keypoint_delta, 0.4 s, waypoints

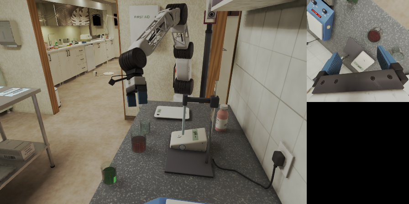R -72 313 743, 10 88 -46, -51 44 73, 94. Camera 553, 0 39 92, 100 1 0

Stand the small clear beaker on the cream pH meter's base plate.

R459561444528513526446477450
